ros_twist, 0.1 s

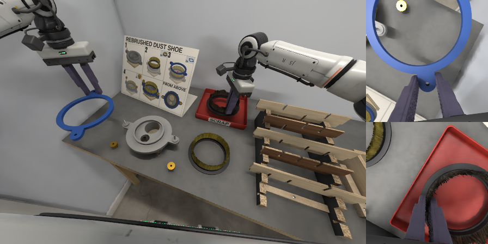R 567 -161 63, -1 0 -100, 99 15 -1, 7. L 525 399 158, 0 0 -100, -30 95 0, 32. Base. Head 5 49. Camera 147 7 446, 65 6 -76, 9 -100 0

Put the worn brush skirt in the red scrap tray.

right_twist: {linear: {x: 0.004, y: -0.004, z: -0.077}, angular: {x: 0.00, y: 0.00, z: 0.00}}
right_gripper: {position: 0.000}
left_twist: {linear: {x: 0.000, y: 0.000, z: 0.000}, angular: {x: 0.00, y: 0.00, z: 0.00}}
left_gripper: {position: 0.000}
cmd_vel: {linear: {x: 0.000, y: 0.000}, angular: {z: 0.00}}
head: {pan: 0.00, tilt: 0.00}
